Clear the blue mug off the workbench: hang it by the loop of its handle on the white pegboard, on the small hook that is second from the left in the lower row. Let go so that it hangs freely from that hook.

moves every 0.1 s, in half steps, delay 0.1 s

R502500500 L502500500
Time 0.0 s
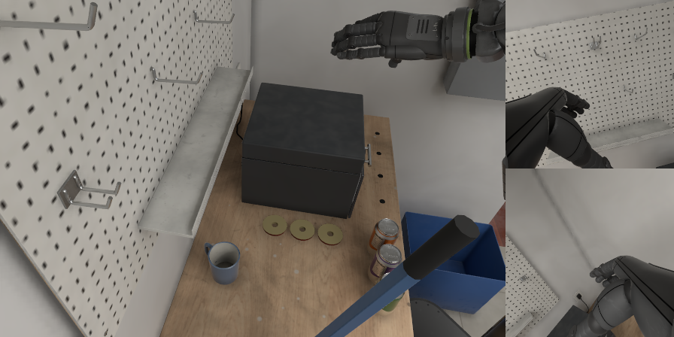C545 R657566476408535482480499598081t513490603i518589604m503590605r489590602l476588586e773577466 L547568383468576557592538500081t513510603i518411604m503411605r489410602l476412586e608592305

R502504500 L502504500
R502516500e500516500 L502514500e500516500
R502530500e500532500 L502530500e500532500
R502548500e500548500 L502546500e500548500
R500560500e502556502 L502560500e500558498
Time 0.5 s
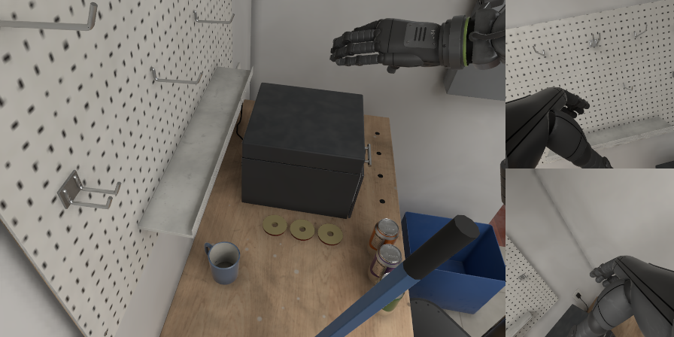C545 R657569476408535482480499598081t513490603i518589604m503590605r489590602l476588586e773579466 L548571383468576557592538500081t513510603i518411604m503411605r489410602l476412586e608594305

R500564500e502558502 L500562500e500560498
R502562500e502556502 L500560500e500558498
R502552500e500552500 L502552500e500552500
R502550500e500552500 L502552500e500552500
R502550500e500552500 L502552500e500552500
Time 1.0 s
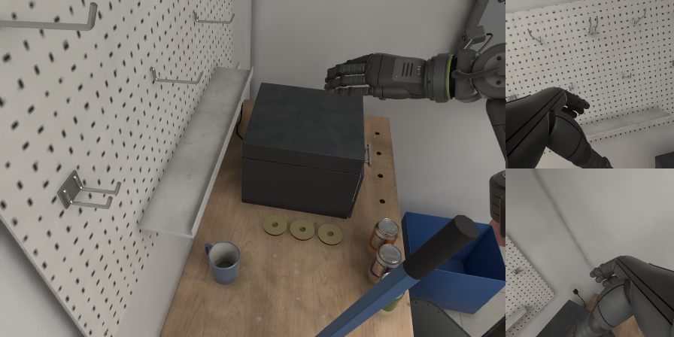C545 R657582476408535482480499598081t513490603i518589604m503590605r489590602l476588586e773591466 L547584383468576557592538500081t513510603i518411604m503411605r489410602l476412586e608606304

R502550502e500552500 L502550500e500552500
R502550502e500552500 L502550500e500550500
R502548500e500550498 L502546500e500548502
R502538500e498546498 L502536500e500542504
R502522500 L502520500
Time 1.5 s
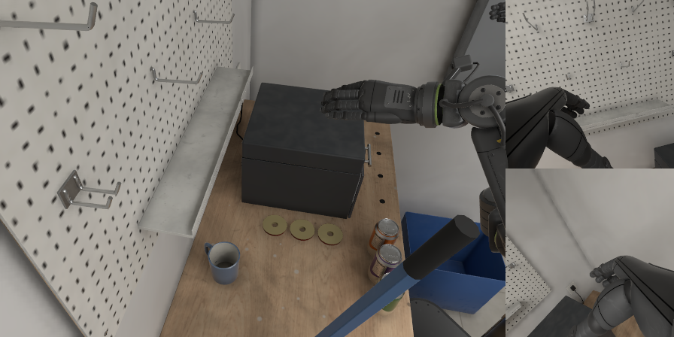C545 R657593476408535482480499598081t513490603i518589604m503590605r489590602l476588586e773602466 L547595383468576557592538500081t513510603i518411604m503411605r489410602l476412586e608617304

hold
hold
hold
L483502512503506508500
L460502525506512517500
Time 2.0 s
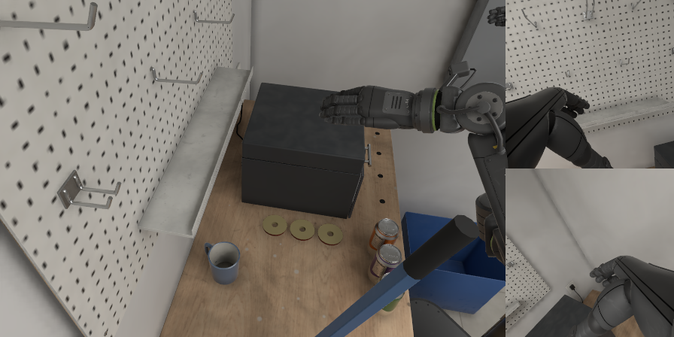C545 R657594476408535482480499598081t513490603i518589604m503590605r489590602l476588586e773606466 L547596383468576557592539500081t513510603i518411604m503411605r489410602l476412586e608620305

L438502539509518527500
L425502553510520533500
L419500563512520537500
L420496573512520539500
L421492581514518539500
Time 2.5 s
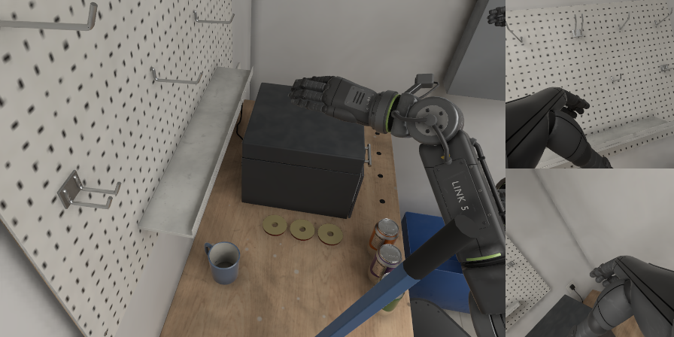C545 R657594476408535482480499598081t513490603i518589604m503590605r489590602l476588586e773606466 L533596393462565566582557491081t513510603i518411604m503410605r489410602l476412586e597627308

L425488589515518541500
R502500500 L430482590517514540500
L439476589521510542500
L453468580525504540500
L464464570528500537500e409596607
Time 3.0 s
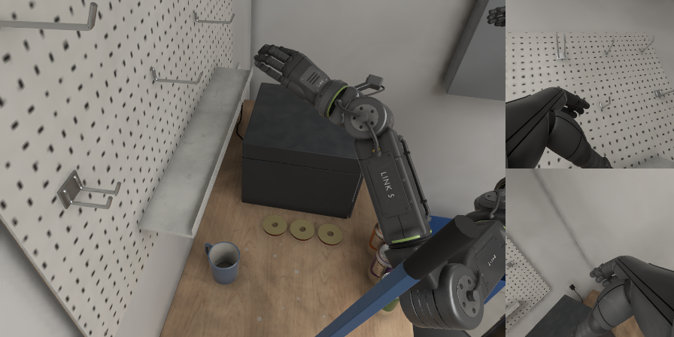C545 R657595476408535482481499598081t513490603i518589604m503590605r489590602l476588586e773606466 L517592412454545577561579490081t513510603i518411604m503410605r489410602l476412586e578635320

L477464567534496532500e418608630
L487464566537494528500
L496468553541488522500
L501474530540484518500
L503484492540480516500
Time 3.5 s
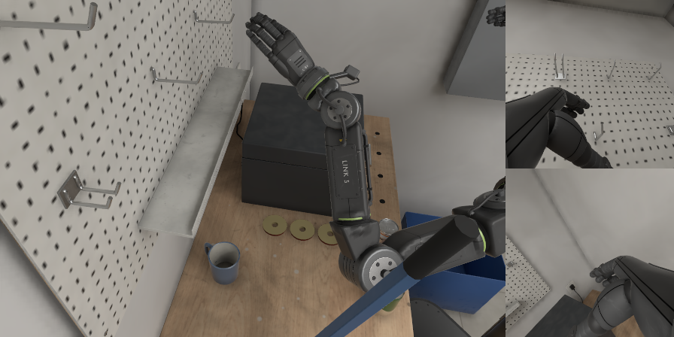C545 R657595476408535482481499598081t513490603i518589604m503590605r489590602l476588586e773606466 L513584426445515582543590513081t513510603i518411604m503410605r489410602l476412586e562655344

L499494454538476512500
L491504420537472510500
L485510403535470506500
L485514401531472505500
L488514413524476501500
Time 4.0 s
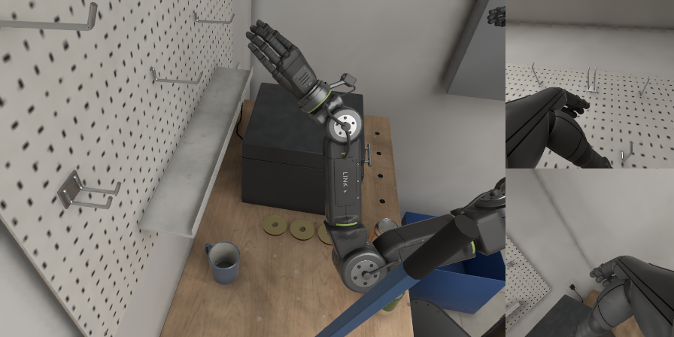C545 R657595476408535482480499598081t513490603i518589604m503590605r489590602l476588586e773606466 L511583414431489572531585542081t513510603i518411604m503410605r489410602l476412586e561671355

L493510440516484500500
hold
L501500488
hold
hold
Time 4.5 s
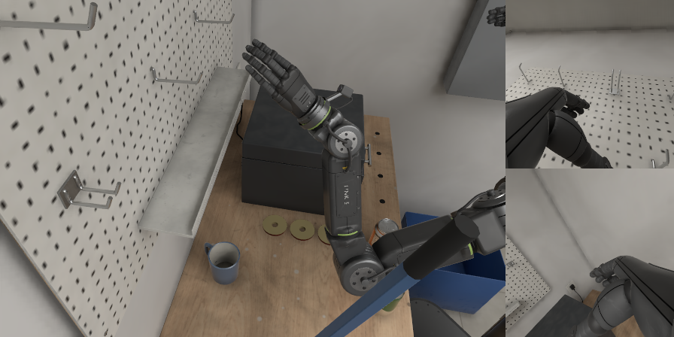C545 R657595476408535482480499598081t513490603i518589604m503590605r489590602l476588586e773606466 L509584405425483564526581552081t513510603i518411604m503410605r489410602l476412586e564678358

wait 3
L506496497
hold
L506496497
hold
hold
L504498498
L505492489502496502500
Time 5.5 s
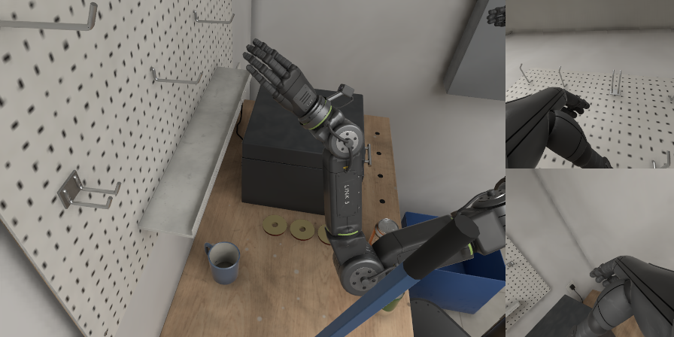C545 R657595476408535482480499598081t513490603i518589604m503590605r489590602l476588586e773606466 L509584404425483564526581552081t513510603i518411604m503410605r489410602l476412586e563678358

L506478465507490505500
L506458425515478508500e496502535
L509444378523464511500e493504567
L507442332533450508500e493500601
L505462296542438499500e494488629
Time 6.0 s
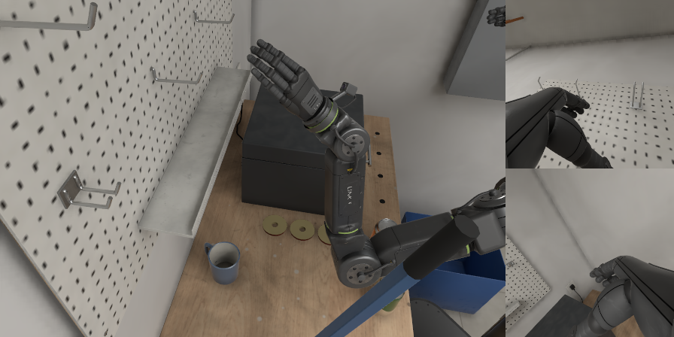C545 R657595476408535482480499598081t513490603i518589604m503590605r489590602l476588586e773606466 L510577390418474551514577562081t513510603i518411604m503410605r489410602l476412586e563678362

L499498275549432485500e499466653
L491546278551432466500e509444674
L479594307549442448500e522412683
L466634361545458431500e538382681
L458654428537478419500e555358667
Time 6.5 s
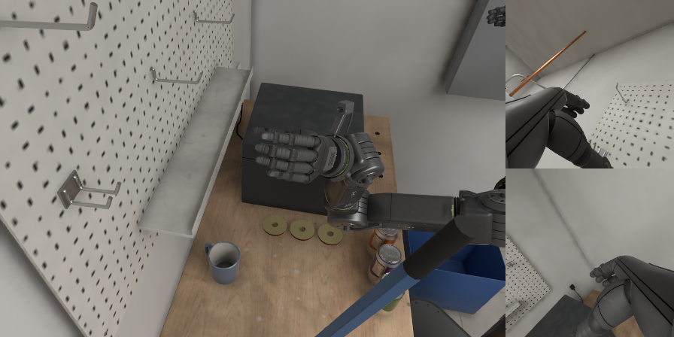C545 R657595476408535482481499598081t513490603i518589604m503590605r489590602l476588586e773606466 L507582343402482501491552585081t513510603i518411604m503410605r489410602l476412586e563671392

L456652499527498415500e573342647
L462632557515516418500e586338621
L472602596504530427500e593346594
L484570610497536440500e590368568
L495542603493536455500e579390543
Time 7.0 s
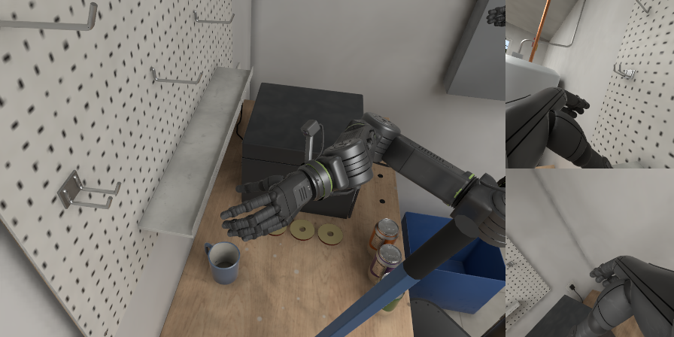C545 R657595476408535482481499598081t513490603i518589604m503590605r489590602l476588586e773606466 L499613347408538505520537591081t513510603i518411604m503410605r489410602l476412586e577641421

L501522580492530469500e561420525
L503508548494520481500e538450512
L502502522
hold
hold
